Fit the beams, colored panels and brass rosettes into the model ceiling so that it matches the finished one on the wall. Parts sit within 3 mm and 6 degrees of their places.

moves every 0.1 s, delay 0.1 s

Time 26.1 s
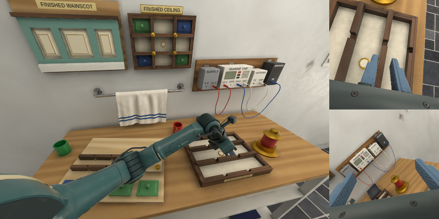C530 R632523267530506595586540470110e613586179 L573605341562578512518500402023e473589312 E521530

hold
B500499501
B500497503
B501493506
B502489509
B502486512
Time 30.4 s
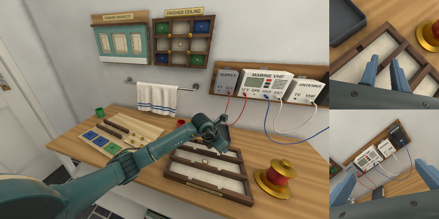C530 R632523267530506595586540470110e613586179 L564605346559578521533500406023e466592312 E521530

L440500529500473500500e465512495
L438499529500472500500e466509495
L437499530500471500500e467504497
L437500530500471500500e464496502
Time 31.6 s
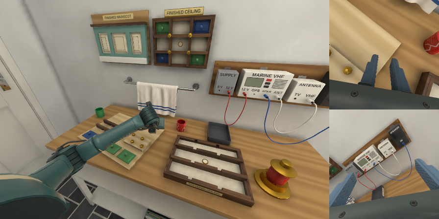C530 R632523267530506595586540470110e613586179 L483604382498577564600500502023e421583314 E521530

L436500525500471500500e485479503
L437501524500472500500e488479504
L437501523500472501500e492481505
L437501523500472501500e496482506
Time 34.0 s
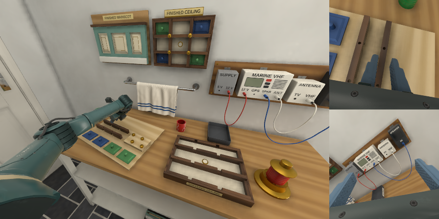C530 R632523267530506595586540470110e613586179 L418610405444576532550500587023e416565320 E521530

L500518499
L500515499
L500509500
L500503500
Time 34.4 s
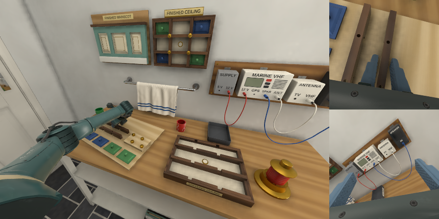C530 R632523267530506595586540470110e613586179 L418618404444576532550500587023e417568320 E521530

hold
L500500500500499500477
hold
hold
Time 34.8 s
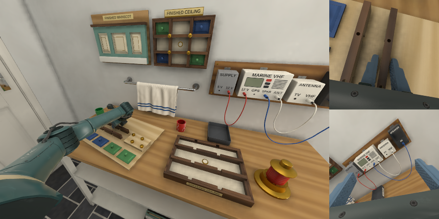C530 R632523267530506595586540470110e613586179 L418619404444576532550500587018e418569320 E521530

hold
hold
hold
L500488500
L502475499500501500500
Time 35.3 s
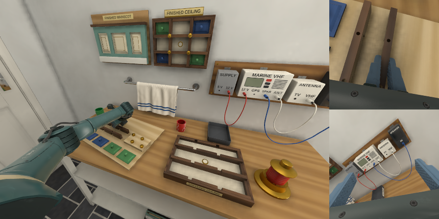C530 R632523267530506595586540470110e613586179 L418619404444576532549500587013e418569320 E521530

L512468494500505500500
L525469488500509500500
L538475481500513500500
L549482475500517500500
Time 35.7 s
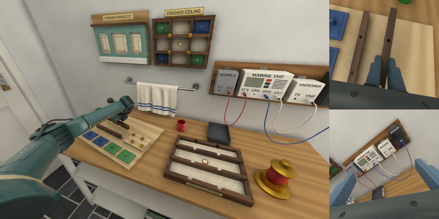C530 R632523267530506595586540470110e613586179 L424607402446576536555500583013e414565319 E521530

L555489472500519500500
L556492472499519500500
L557495471499520500500
L558496471499520500500
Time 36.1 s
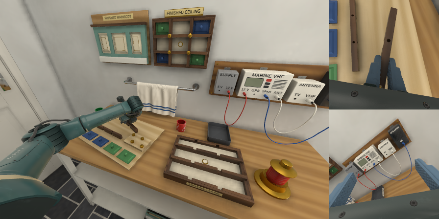C530 R632523267530506595586540470110e613586179 L446601391457576549576500565013e411565318 E521530

L558498471499520500500
L558499471499520499500
L558500470500520499500e517497509
L558500470500520500500e520494511
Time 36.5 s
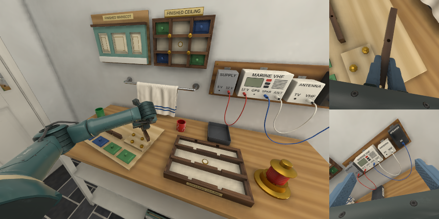C530 R632523267530506595586540470110e613586179 L471599378474577559592500540013e416567319 E521530

L558500470500520500500e524499510
L557502470499520499500e527504508
L557503470499520499500
L557503470499520500500
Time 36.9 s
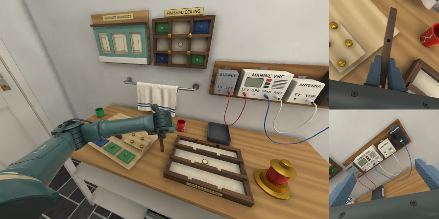C530 R632523267530506595586540470110e613586179 L496600365493577564599500511013e427567324 E521530

L558505469500520500500
L556507470500519500500
L550509472500517500500
L541511477500514499500
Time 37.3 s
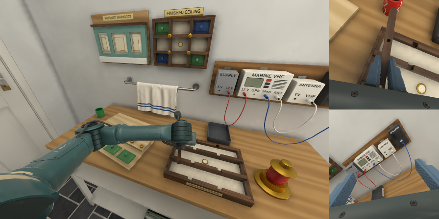C530 R632523267530506595586540470110e613586179 L521602352511577562598501482013e442570326 E521530

L525514486499509499500
L511515494
L503511499500501500500
L500504500
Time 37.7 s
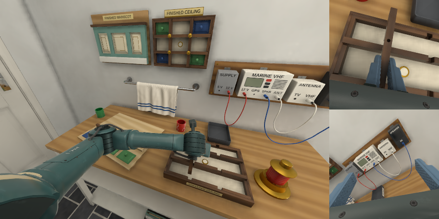C530 R632523267530506595586540470110e613586179 L533608345520578560595500468013e449573325 E521530

hold
hold
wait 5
L501500499
L502500498
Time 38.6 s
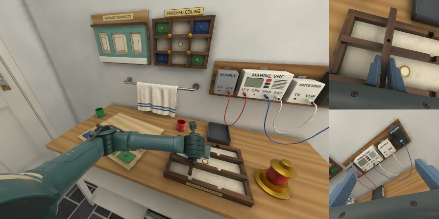C530 R632523267530506595586540470110e613586179 L534609345520578560595500468013e449573325 E521530

L502503498
L501506499
L500506500
L500506499499500501500
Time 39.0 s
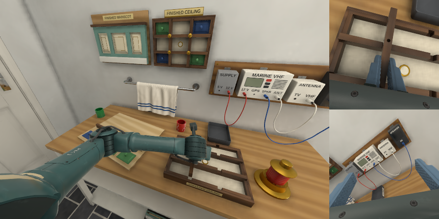C530 R632523267530506595586540470110e613586179 L534610345520577560595500468013e450574325 E521530

L499505499
L500504499
L499505499
L500505500
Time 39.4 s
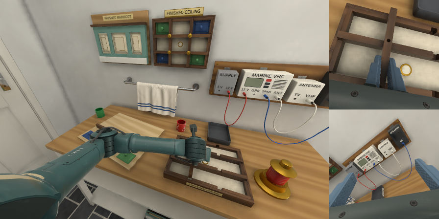C530 R632523267530506595586540470110e613586179 L534612345520578559595501468013e450575324 E521530

hold
L500501501
L500502501500500500500
L500503501501500499500
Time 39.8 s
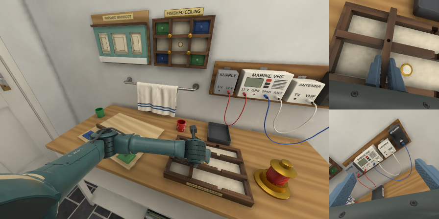C530 R632523267530506595586540470110e613586179 L534613345520578559595501467013e450575324 E521530

L500502500502500499500
L500502500
L500503500502500500500
L500503500
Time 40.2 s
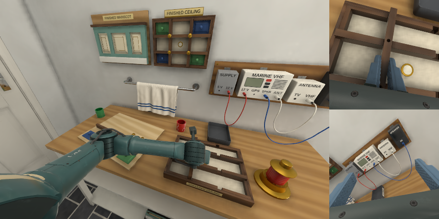C530 R632523267530506595586540470110e613586179 L534615345521577561595500467013e449576324 E521530

L499505500
L499506500
L500506500
L500505500
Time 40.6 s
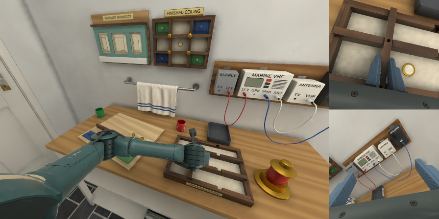C530 R632523267530506595586540470110e613586179 L534616345521576562595501467013e449577323 E521530

L500503500
L500501500500500500500
hold
hold
L500501500501500500510
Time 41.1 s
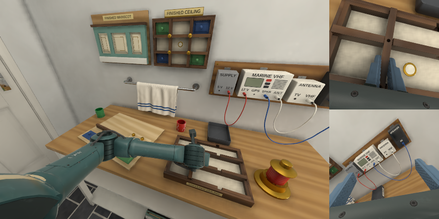C530 R632523267530506595586540470110e613586179 L534617345521577561595501467013e449577323 E521530

hold
hold
hold
L500493500
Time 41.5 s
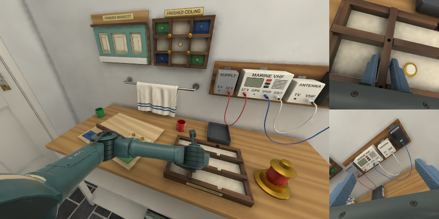C530 R632523267530506595586540470110e613586179 L534618345520576561595501468023e449578323 E521530

L499481501e500489505
L488476506500496500500e493486506
L469480514499490500500
L452486521499484500500
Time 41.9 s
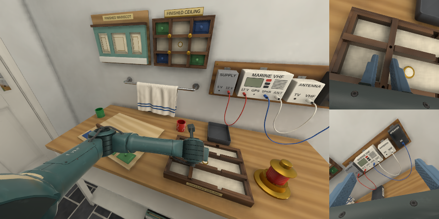C530 R632523267530506595586540470110e613586179 L530610346518576562596501471023e448574325 E521530

L442490524500481500500
L439493525500480500500e460485499
L438494526500480500500e460480498
L438495526500480500500e462485494
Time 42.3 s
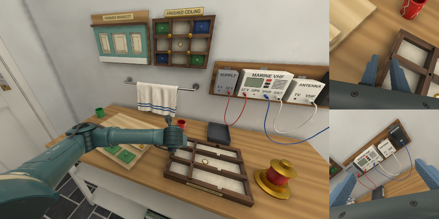C530 R632523267530506595586540470110e613586179 L505606357501576565600500499023e433570324 E521530

L438497525500480501500e465489491
L438497526500480501500
L438497525500479500500
L438498524500479500500
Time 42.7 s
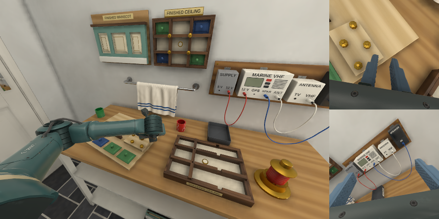C530 R632523267530506595586540470110e613586179 L478604368481576562596500529023e417564321 E521530

L439498525500480500500
L439499524500480500500
L439499524500480500500
L439500524500480500500
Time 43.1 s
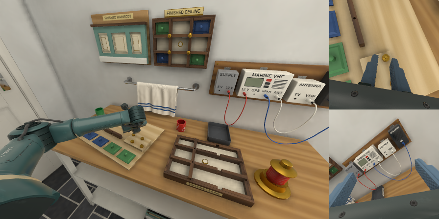C530 R632523267530506595586540470110e613586179 L451604378464577553582500557023e406561315 E521530

L439501523500480500500
L441501522500481501500
L444502521500482501500e497494499
L453504518500484500500
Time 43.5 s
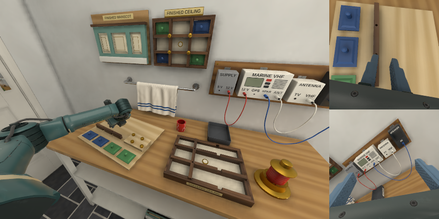C530 R632523267530506595586540470110e613586179 L425604388450577540562500578023e401560312 E521530

L465505513500488500500
L480505508500493500500
hold
L499500501
